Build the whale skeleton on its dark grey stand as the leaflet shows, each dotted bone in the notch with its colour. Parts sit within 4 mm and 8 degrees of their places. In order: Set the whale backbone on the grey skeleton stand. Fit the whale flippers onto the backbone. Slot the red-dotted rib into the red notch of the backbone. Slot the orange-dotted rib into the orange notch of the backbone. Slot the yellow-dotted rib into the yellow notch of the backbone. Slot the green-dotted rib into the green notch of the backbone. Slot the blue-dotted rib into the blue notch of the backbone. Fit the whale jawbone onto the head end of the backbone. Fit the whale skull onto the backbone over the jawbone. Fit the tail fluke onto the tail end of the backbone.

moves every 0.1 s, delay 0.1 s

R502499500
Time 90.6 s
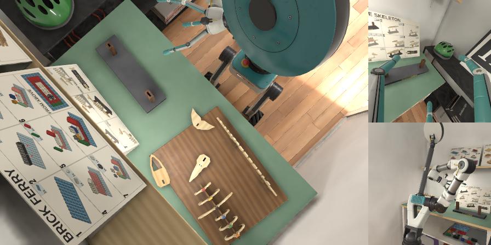C583 R489795367414550509516510598175t500404700i583548700m417548700e512739438

R502498500t500506500i495497500m505497500
R502497500t500512500i490494500m510494500
R501496500t500511500i490494500m510494500
Rt500511500i491495500m509495500
Rt500511500i490495500m510495500
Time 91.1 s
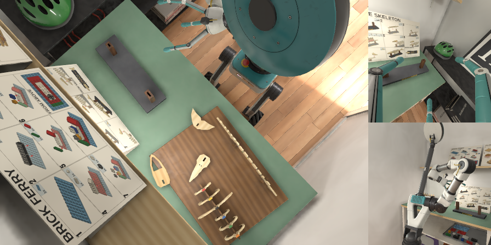C583 R489794367414550509516510598156t500415700i573542700m427542700e512739438

Rt500511500i491495500m509495500
Rt500511500i491495500m509495500
Rt500511500i491494500m509494500
Rt500511500i491494500m509494500
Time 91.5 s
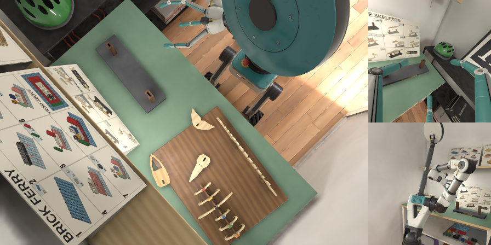C583 R489794367414550509516510598128t500430700i561536700m439536700e511739438

Rt500511500i490494500m510494500
R503498501t500511500i490495500m510495500
Rt500511500i490495500m510495500
R503498500t500512500i490494500m510494500
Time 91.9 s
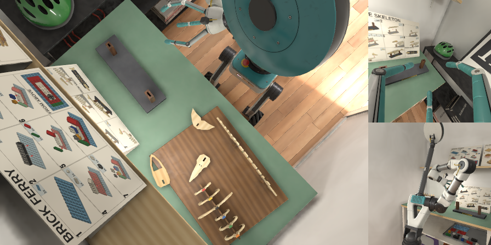C583 R489794367414550509516510598098t500446700i549528700m451528700e512739438

Rt500512500i490494500m510494500
Rt500512500i490494500m510494500
Rt500512500i489494500m511494500
Rt500513500i489494500m511494500
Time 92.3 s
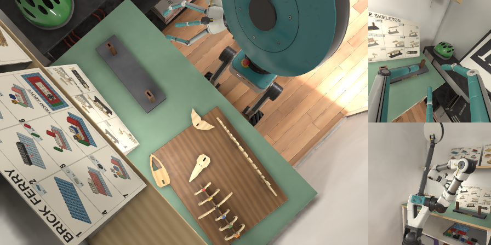C583 R489794367414550509516510598068t500462700i536521700m464521700e512739438

Rt500513500i489494500m511494500
Rt500511500i489493500m511493500
Ri495497500m505497500 B501504499
Ri495497500m505497500 B504513496
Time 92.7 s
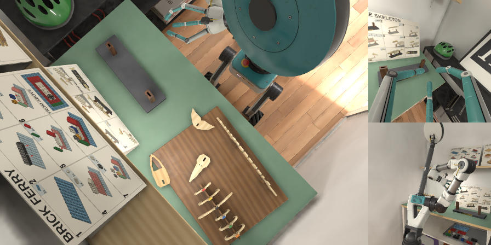C583 R489794367414550509516510598034t500479700i521512700m479512700e512739438

R503498499t500504498i495497498m505497498 B508525491
Rt500508497i490494496m510494496 B512538487
Rt500499500i499500500m501500500 B515548484
B517555481
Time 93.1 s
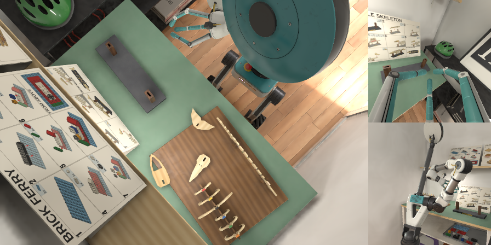C583 R493794362414550511518510598017t500486698i513508698m487508698e520738431

B519559480
B519560480
B519559480
B517554481
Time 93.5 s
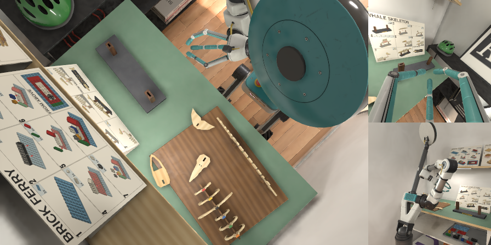C583 R507794345415550516524509597023t500482699i515509699m485509699e536738413

B515547484
B512537487
B509526491
B504514495
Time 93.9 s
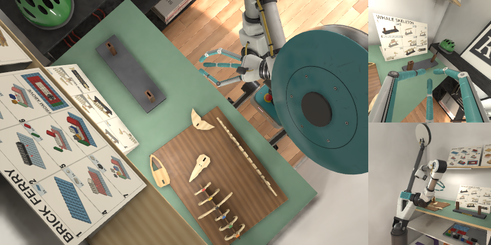C583 R517794332416550520529509595023t500482699i515509699m485509699e548739400

hold
hold
hold
hold
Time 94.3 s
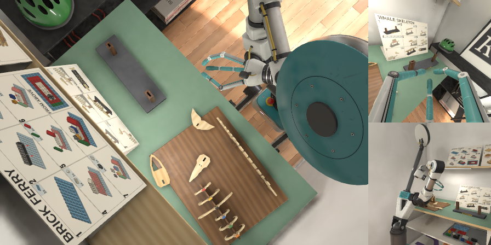C583 R518794330416550521529510595023t500482699i515509699m485509699e549739398

hold
B500500500
R503499498
R501500499e499494498
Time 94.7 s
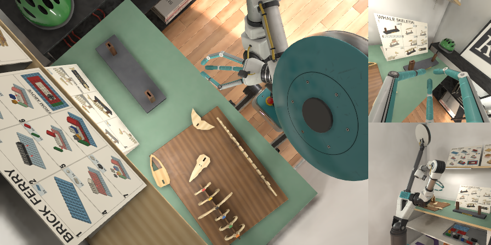C583 R518794331416550521529510595023t500482699i515509699m485509699e550739397

Re501487498
Re503480497
R502500500e502474494
Re495471490
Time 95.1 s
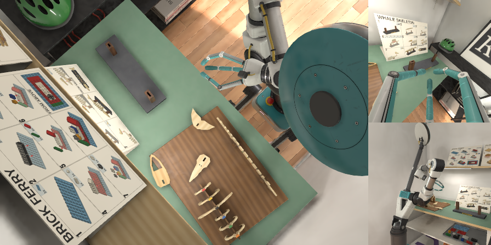C583 R518794330416550521530510595024t500482699i515509699m485509699e551735397

Re486470485
Re479472482
R502499499e476476481
Re477480483
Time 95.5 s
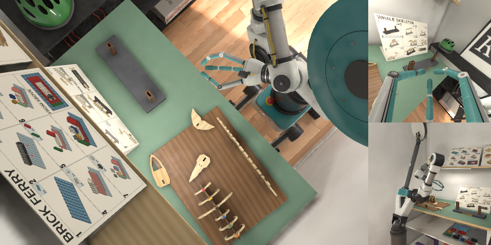C583 R518794331416550521530510595024t500482699i515509699m485509699e549724392

R502498500e480486486
Re485491491
hold
hold
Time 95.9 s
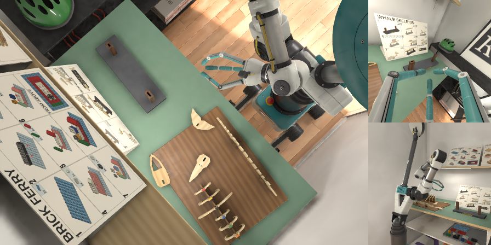C583 R518794331416550521530510595024t500482699i515509699m485509699e543718386

hold
hold
hold
R501498501498501500500
R501498502496502500500
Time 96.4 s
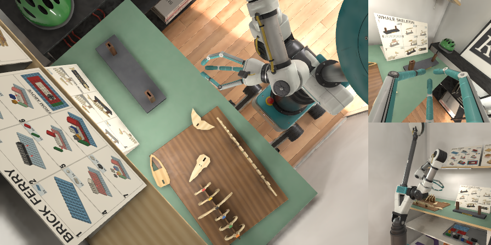C583 R518794330416550521529510595024t500482699i515509699m485509699e543718386

R500497504494504500500
R500497506492505500500e500506516
R499497507490507499500e502507521
R499497508487508499500e502510525
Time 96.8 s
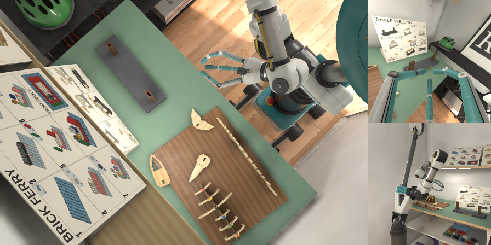C583 R517794332417551521533515593024t500482699i515509699m485509699e543719389

R498497508485509499500e501512528
R498497509483510498500e501515531
R498498510480511498500e501518534
R498498510478512497500e501521536
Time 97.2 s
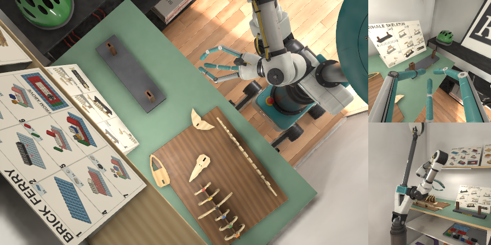C583 R516794334420556520543530585024t500482699i515509699m485509699e544722398

R498499509476513497500e501524537
R498499509475514496500e500528538
R499499508473514495500e499532539
R499500506471514494500e498536540
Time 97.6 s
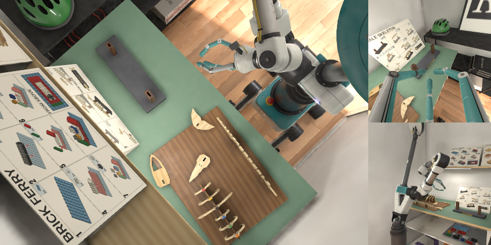C583 R515794338425564515556550566024t500482699i515509699m485509699e546729410

R499500505470514494500e496540539
R499501502469514493500e494543537
R499501500468514491500e491547534
R500501497467514489500e488550531
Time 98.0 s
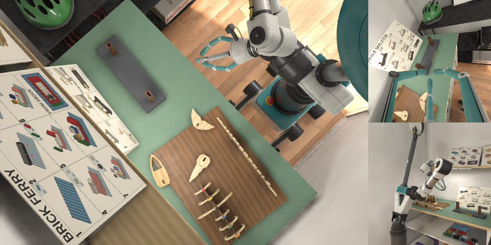C583 R515795339432573503569563535024t500482699i515509699m485509699e546742423

R502500494467513488500e485553528
R503499490467512487500e482554523
R503498486467511486500e478556518
R504496483468510484500e474555512
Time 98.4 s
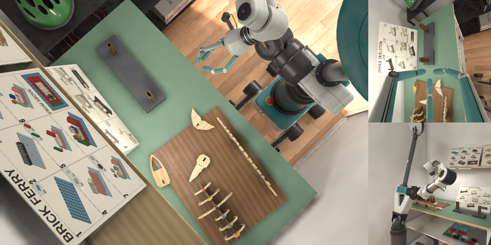C583 R515796336441579482580559498024t500482699i515509699m485509699e542758434

R506495480469509483500e470554506
R509492477470507482500e467553500
R511489475471506481500e464551494
R513487473473504480500e461548488
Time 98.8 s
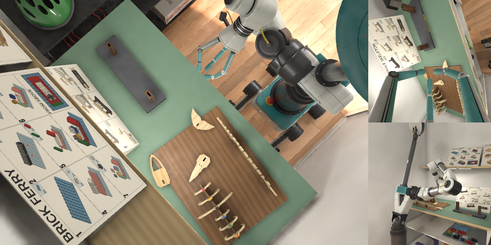C583 R517795328454578457588536469024t500482699i515509699m485509699e534775437

R516485471475502479500e459543482
R519482469478501479500e456536476
R523479467480499479500e457528471
R526478466483498479500e461519468
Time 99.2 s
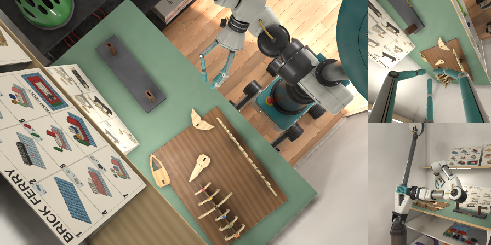C583 R522791319468571438591506460024t500482699i515509699m485509699e521790432

R529476467485497479500e465512468
R533475468488497480500
R535474469491497481500
R537476469493496482500e478486471
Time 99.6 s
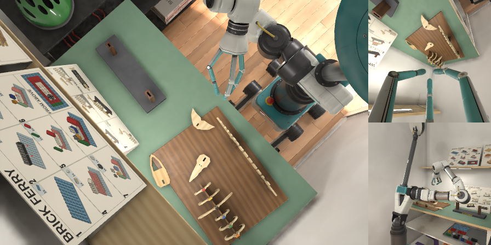C583 R532783306488562422589472464024t500482699i515509699m485509699e504796417

R538477472496496483500
R541480476498497484500
R539486474501496486500
R537494470505497489500
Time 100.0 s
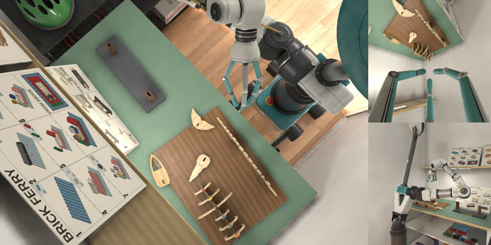C583 R546775296504558419582452470024t500482699i515509699m485509699e494789401

R535502470508497493500
R529512468510498498500
R521521468512498502500
R515526470512498506500
